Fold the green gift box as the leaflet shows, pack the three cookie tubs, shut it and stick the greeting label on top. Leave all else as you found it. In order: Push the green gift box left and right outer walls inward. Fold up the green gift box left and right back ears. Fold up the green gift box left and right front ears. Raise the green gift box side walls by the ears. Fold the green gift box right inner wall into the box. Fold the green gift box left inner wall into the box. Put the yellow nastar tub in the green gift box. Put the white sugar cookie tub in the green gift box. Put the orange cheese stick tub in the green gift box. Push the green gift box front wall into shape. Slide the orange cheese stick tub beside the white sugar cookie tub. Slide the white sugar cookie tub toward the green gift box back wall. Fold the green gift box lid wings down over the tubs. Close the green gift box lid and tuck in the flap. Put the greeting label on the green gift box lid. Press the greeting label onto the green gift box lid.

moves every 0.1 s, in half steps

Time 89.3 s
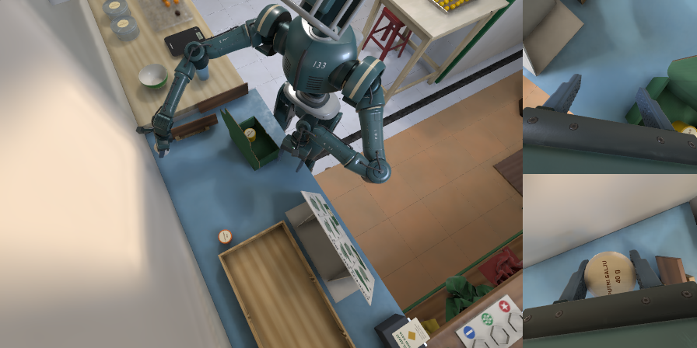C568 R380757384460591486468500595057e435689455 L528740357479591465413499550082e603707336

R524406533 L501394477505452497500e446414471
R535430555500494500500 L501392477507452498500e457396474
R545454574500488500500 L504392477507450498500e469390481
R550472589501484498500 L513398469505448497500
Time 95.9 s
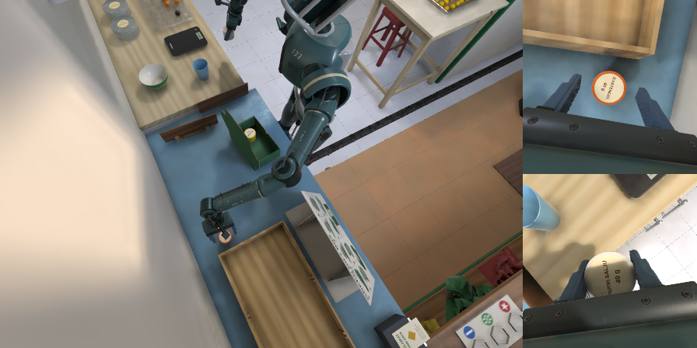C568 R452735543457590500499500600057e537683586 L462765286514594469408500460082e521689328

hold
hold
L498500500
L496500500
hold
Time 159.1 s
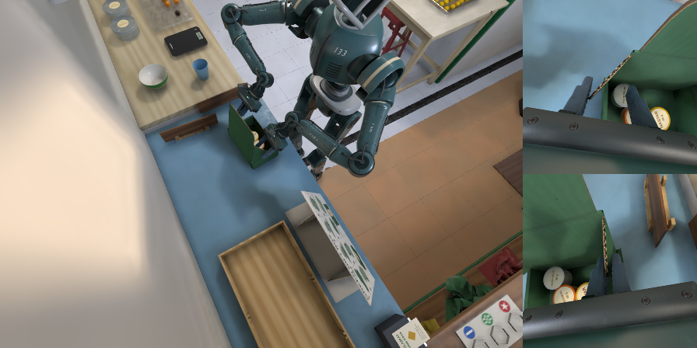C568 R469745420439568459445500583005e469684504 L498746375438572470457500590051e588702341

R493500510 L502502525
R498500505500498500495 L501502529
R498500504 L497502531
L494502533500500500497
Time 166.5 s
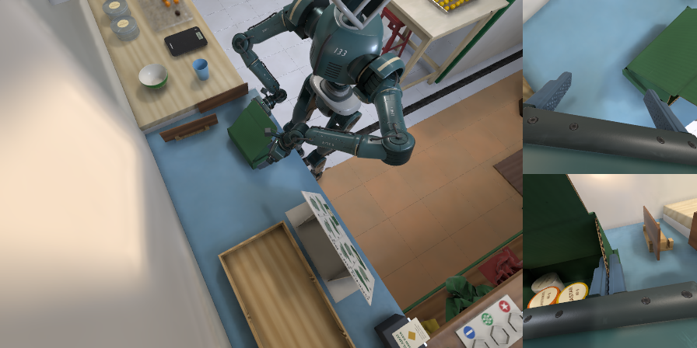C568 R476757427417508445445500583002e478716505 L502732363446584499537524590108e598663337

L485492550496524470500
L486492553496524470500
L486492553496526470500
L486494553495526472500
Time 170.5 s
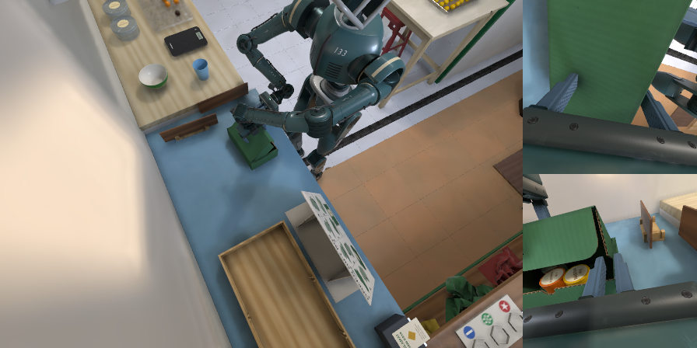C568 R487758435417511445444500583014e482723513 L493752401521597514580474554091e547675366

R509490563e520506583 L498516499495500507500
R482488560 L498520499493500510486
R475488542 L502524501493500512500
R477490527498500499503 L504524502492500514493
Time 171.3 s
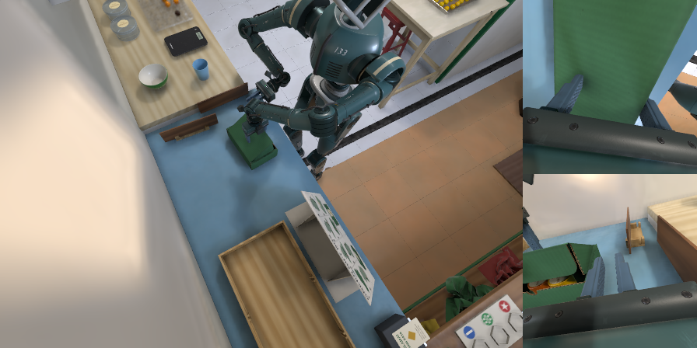C568 R482754449418511444444500583017e484718532 L493757401499600499583501556076e549670364

L507530503493502510509
L507528503495502507510
L509528504496502505500e495500507
L505520502498500504500
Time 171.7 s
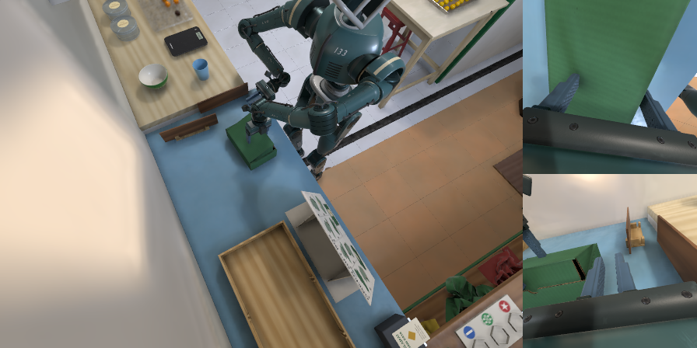C568 R482754449418511445444500583017e484718532 L494761402491599494583511555087e549669365

hold
hold
L503508499501500498492
hold
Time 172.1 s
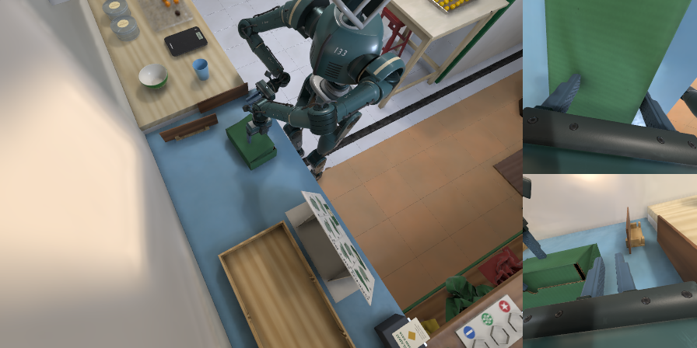C568 R482754449417511445444500583017e484718532 L494762402490599493582512555081e549668365

hold
R500500500
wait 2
L505504502508500486507
L507500503514500478519
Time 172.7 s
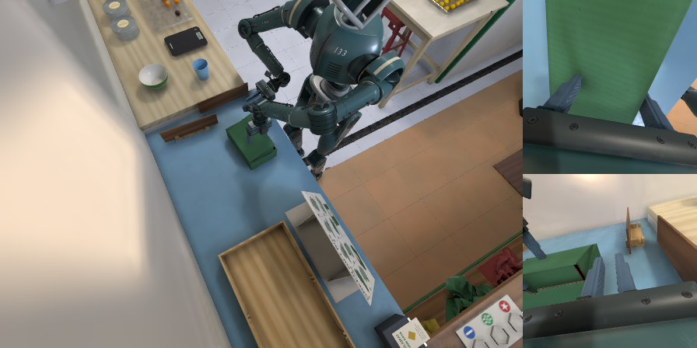C568 R482754449418511445444500583017e484718532 L495762402492600494583510555085e549669365

L509502504517500477500
L511508505514500478510
L511512505511500481500
L509514504509500484500
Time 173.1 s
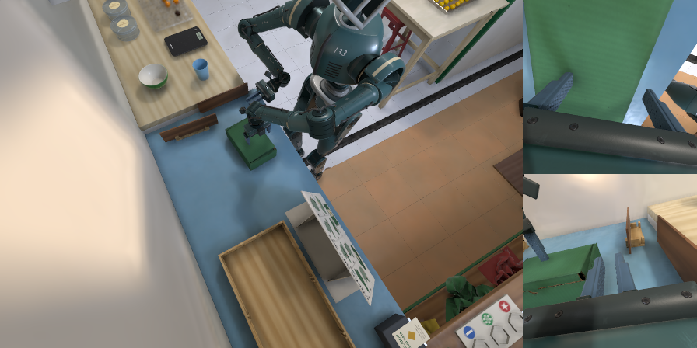C568 R482754449417511445444500583017e484718532 L496762403506600504583493555104e549674364

L507512503509500489500
L508508501507500488500
L510482493
L514452484e515468485
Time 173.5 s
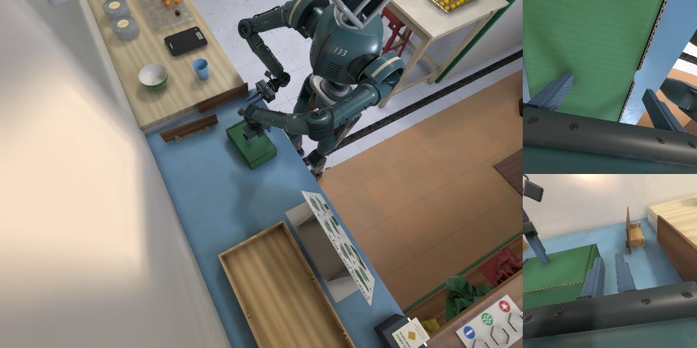C568 R481754449417511445444500583017e484718532 L497762403513599508582485555104e549676364

L513430480e522454479
L513430480e524456480
L507456488e516474488
hold
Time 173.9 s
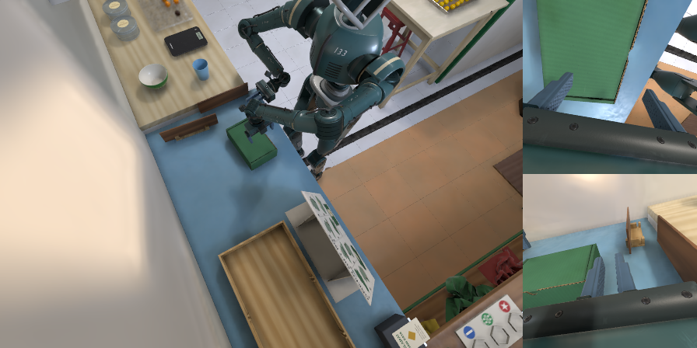C568 R482754449418511445444500583017e484718532 L500749399513599508582485555104e553667360

hold
hold
R491494492517486496505 L517504481485502524488
R484486482536472494511 L531506464472504549477
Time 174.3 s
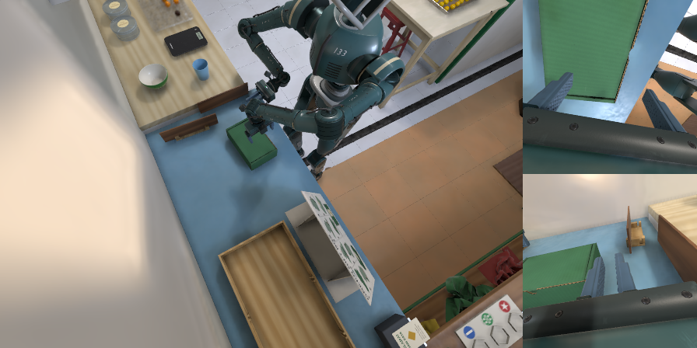C568 R481754448419514442442497581019e483716533 L501749398508600504583491555101e555665359

R483480479543466492500e475414537 L542502459468506558500
R484484482543466492507 L540500463469506556476
R483486484541468492500 L538500464470504554500
R487486485541468492506 L536500463470504554484
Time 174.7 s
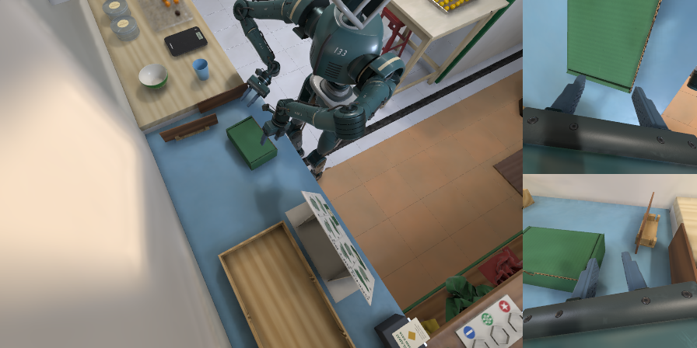C568 R477750444436537433424479561035e479700541 L509750389468593482579537549068e566655353

R492486488541468492500 L537496460471504555500e543544456
R497488492543466492506 L542494453471504555492e566588435
R502488496543466492500 L551492439473504552500e599606428
R506488501543466491506 L561492426476502544493e638606434
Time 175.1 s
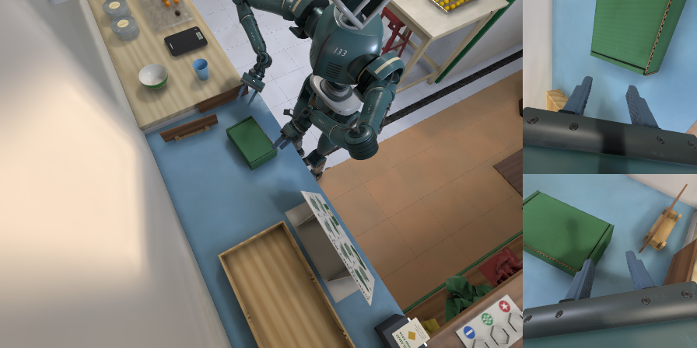C568 R476747442454560434411469533047e478686544 L519749380436569467560572535051e579669341

R514490504545466491500 L567494416476502540500e671592448
R518492508545466491506e490448478 L570494411477502538495e692576475
R521494511545466491500 L573494414478502534500e702558501
R524494515543466491504 L577492418480500531500e698536526
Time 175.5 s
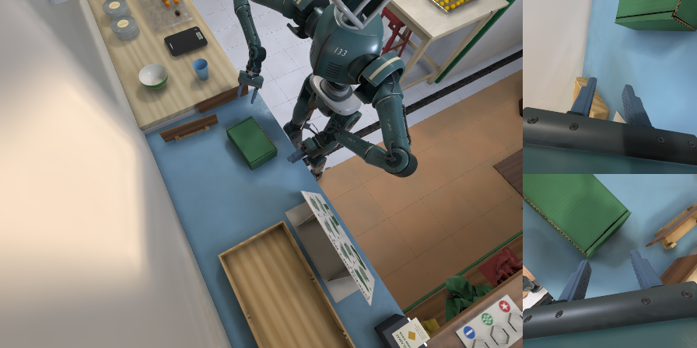C568 R480745443473581447405469501059e476675540 L533748363420544460538590522039e617685335

R527492518545466491500e489452460 L582492422483502523500e682506549
R530492522545466491503 L587494427489502515496e659482561
R534492526545464491500 L589494432492502509500e633468565
R535492529543466491504 L590494435494500508500
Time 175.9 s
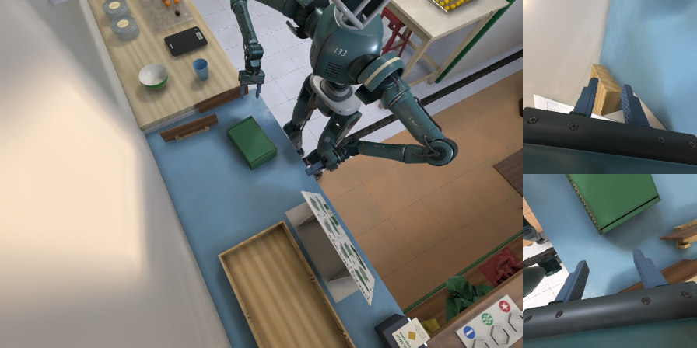C568 R486743447488595470407478469066e474665531 L551747348415530457527595514035e651683346

R536492531543466491500 L590494435495500507500
R535492531543466491500 L587494436495502507500
R525494522533476495500 L564496454496502505500e533466534
R511496509516490498500 L529500480e506480507
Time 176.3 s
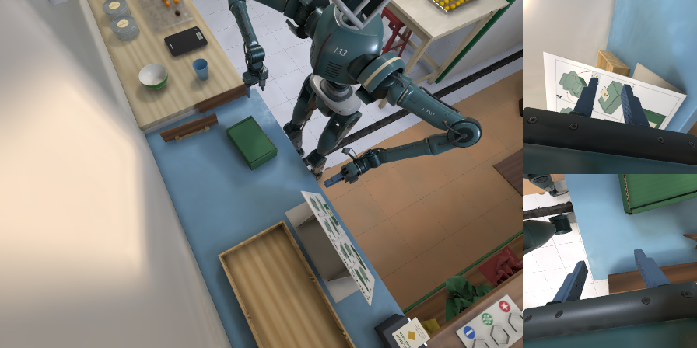C568 R493742453497600497416496445070e472659521 L568746335413525457523597511035e666676358

hold
hold
R500500500
hold
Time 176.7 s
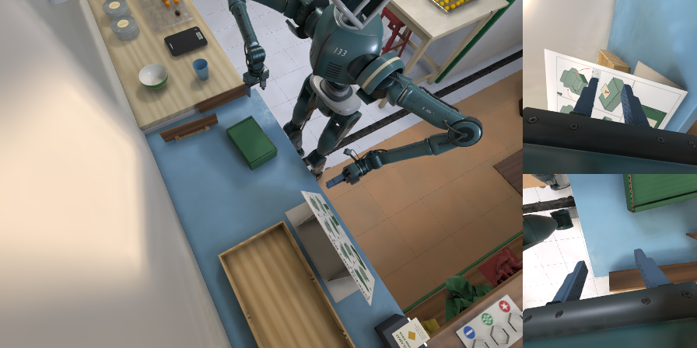C568 R493741453497600499417497445070e472659520 L568746335413525457522597511035e665675358

hold
R500502500 L500500500
R500502500
hold
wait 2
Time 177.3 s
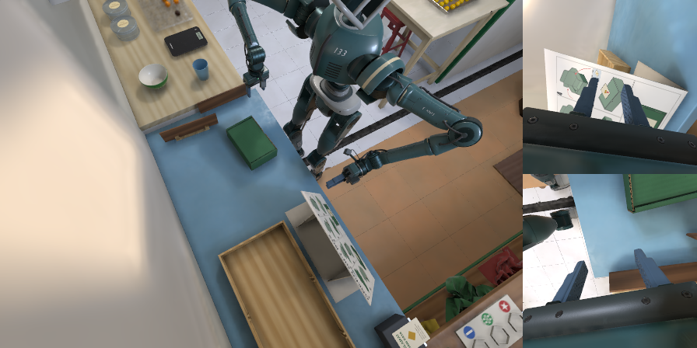C568 R493742453497600498417497445070e472659520 L568746335413525457522597511035e665675358

B500502500
B500504500
B499507500
B499509501
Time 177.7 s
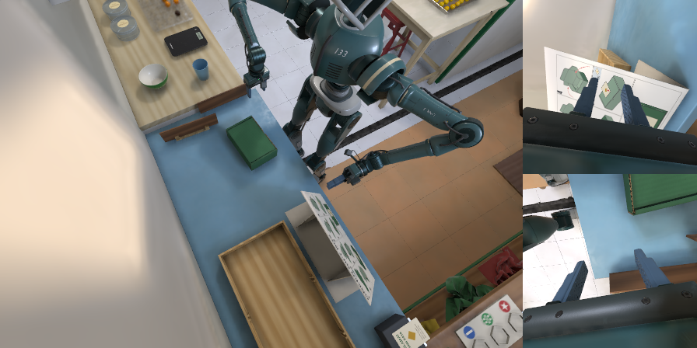C568 R494742452497600498417497445070e473659519 L569746334413525457522597511035e666675357

B499512501
B499514501
B498517500
B498519500
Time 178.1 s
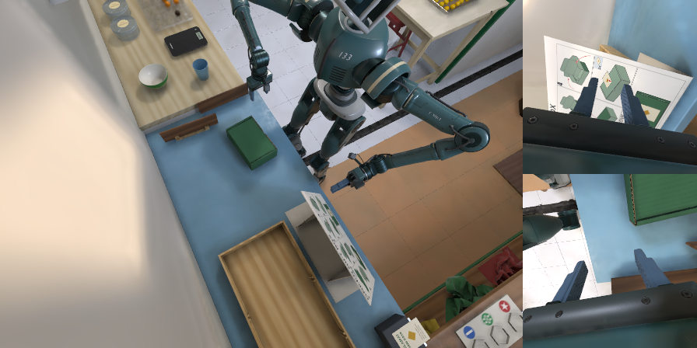C568 R497742448497600498417497445070e477659514 L573746329413525456522597511035e670675352

B498522501
B498524501
B497526501
B497528501
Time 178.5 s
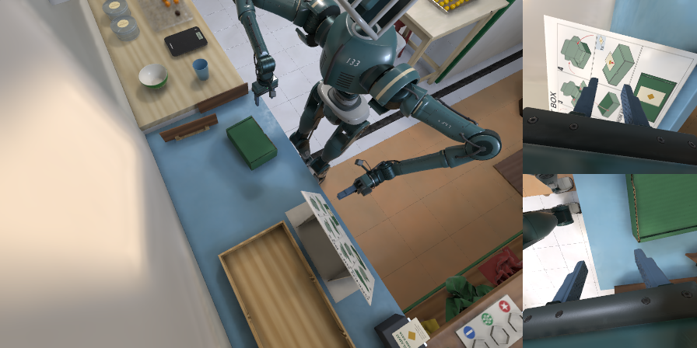C568 R503742440497600498417497444070e483659506 L580746322414525456522597511035e677675345

B497530501
B497532501
B497533501
B497535502
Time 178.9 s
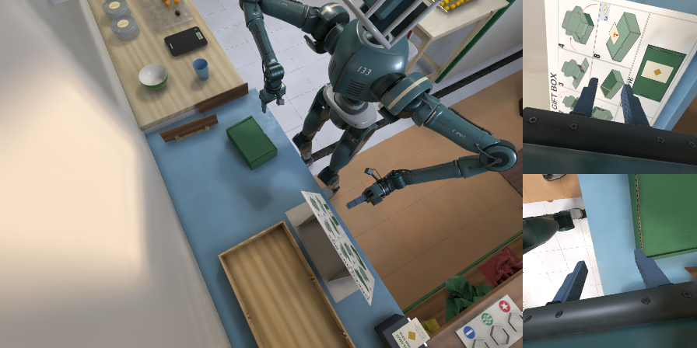C568 R512742429497600498417497444070e491659496 L589746311414525456522597511035e685675335

B497536502
B496538502
B496539501
B496540501
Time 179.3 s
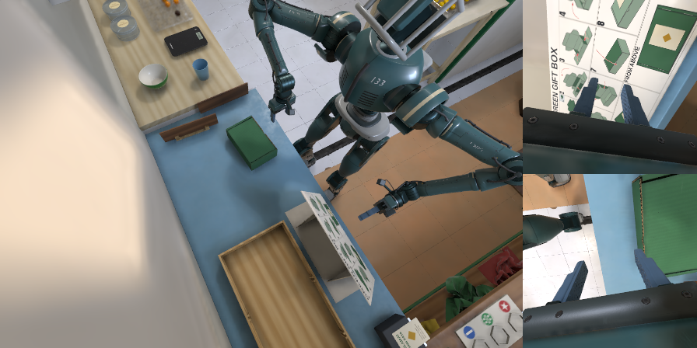C568 R522742417497600498417497444070e501659483 L599746299414525456522597511035e696675323

B496540501
B496541502
B496541502
B496542502
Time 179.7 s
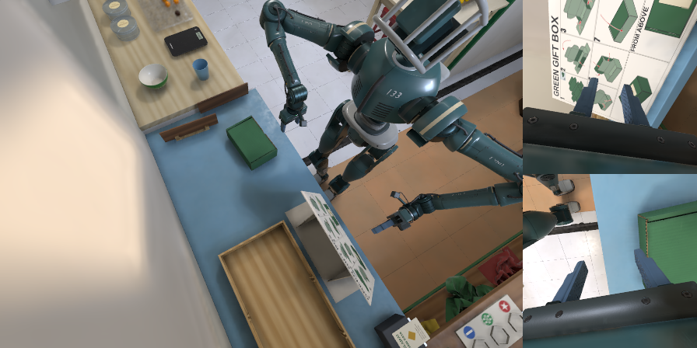C568 R533742403497600498418497443070e512659469 L611746286414525455522597511035e707675311

B496542502
B496542502
B496542501
B496542501
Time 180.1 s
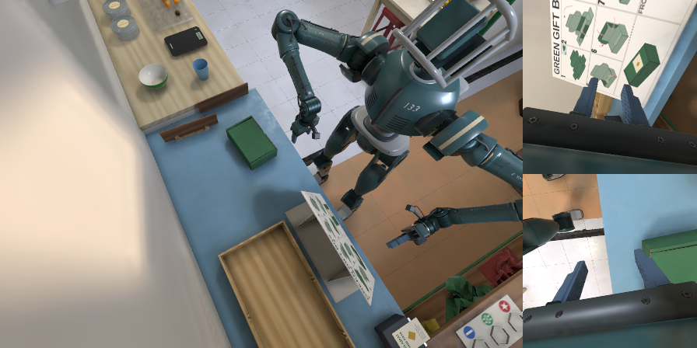C568 R545742389497600498418497443070e523659455 L623746273414525455522597511035e719675298

B496541501
B496540502
B496540502
B496539502
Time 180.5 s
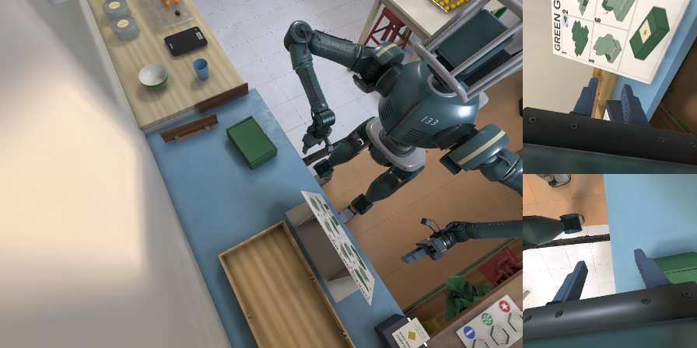C568 R556742376497600498418497443070e534659442 L635746260414525454522597512035e731675285

B497537501
B497536501
B497535501
B496533502
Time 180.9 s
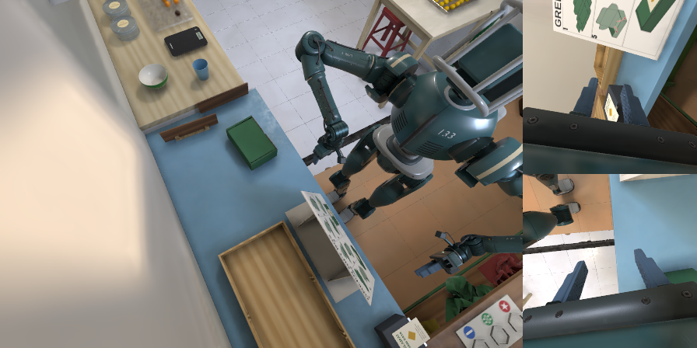C568 R566742364497600498418497442070e543659430 L645746248415525454522597512035e741675274

B497531501
B497530501
B497528501
B497526501
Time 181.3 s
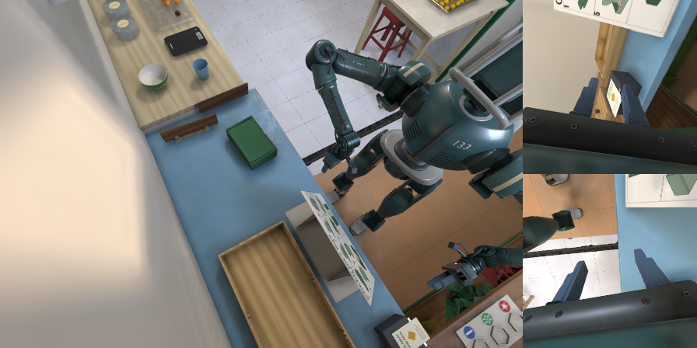C568 R574742354497600498419497442070e552659420 L654746238415525454522597512035e750675265

B498523501
B498521501
B498519501
B499517501
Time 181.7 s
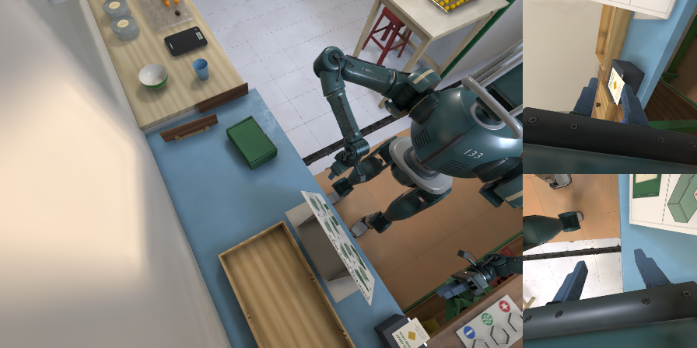C568 R580742347497600498419497442070e557659413 L660746231415525454522597512035e756675258

B499515500
B499512500
B499509500
B499506501
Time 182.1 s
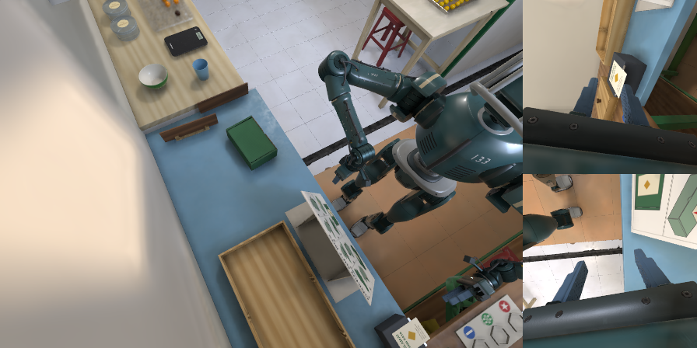C568 R584742343497600498419497442070e561659409 L664746227415525454522597512035e760675254

B500504500
hold
hold
hold
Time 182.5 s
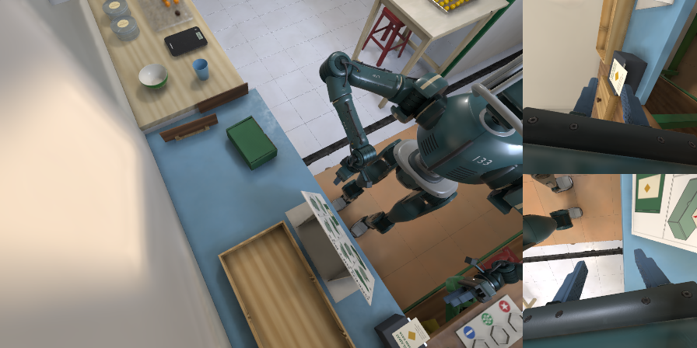C568 R584742342497600498419497442070e561659408 L664746227415525454522597512035e760675253

R500500500
hold
hold
hold
L483504467
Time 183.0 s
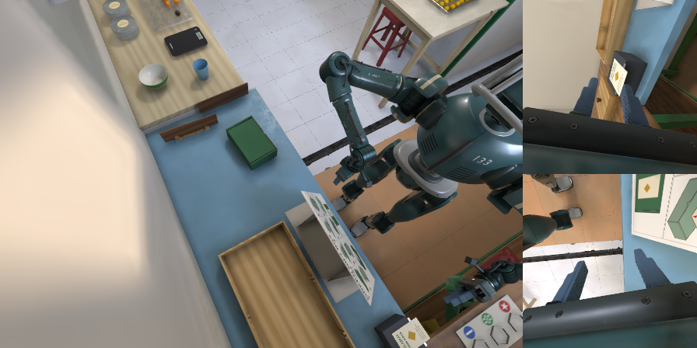C568 R584742342497600498419497442070e561659408 L664746227415525453522597512035e760675253

L468510433
L459512416
L462510422
L475504450500500500500
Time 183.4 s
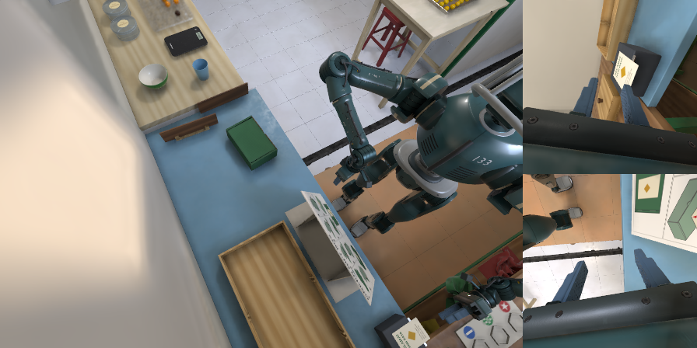C568 R584742342497600498419497442070e561659408 L657748212415524454521597512035e754679247

hold
L501500498
hold
L498508499
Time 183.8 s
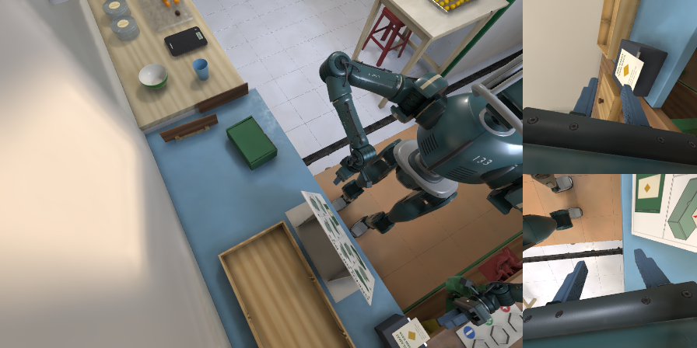C568 R584742342497600498419497442070e561659408 L656748209415524454521597512035e753679246

L490546493
L480582486
L469580481
L459550478
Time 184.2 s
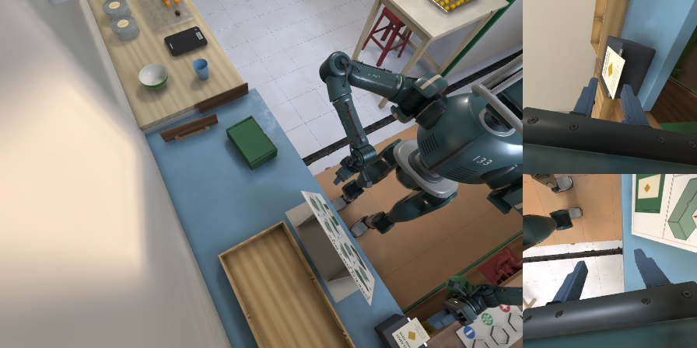C568 R584742342497600498419497442070e561659408 L652760207415524454521597511035e742686239

L458522477
L461506479
L477502487
L491500496
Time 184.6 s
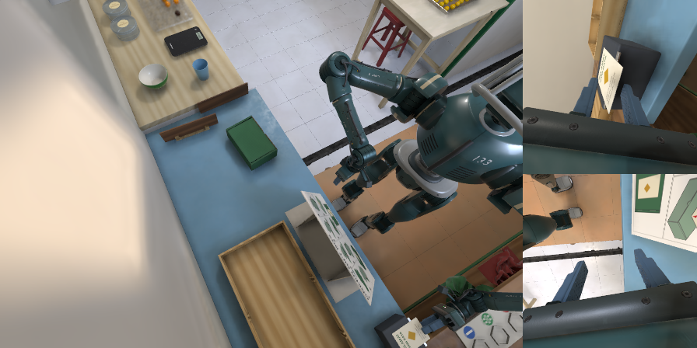C568 R584742342497600498419497442070e561659408 L644763203415524454521597511035e736689235

hold
L500498500500500500493
hold
hold
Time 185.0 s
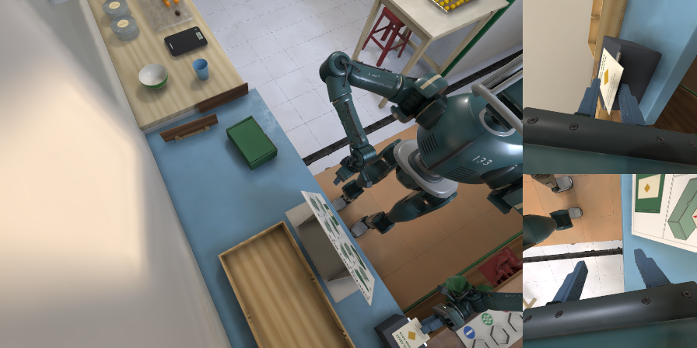C568 R584742342497600498419497442070e561659408 L644763203415524454521597511028e736689235

hold
L500500500500500500472
hold
hold
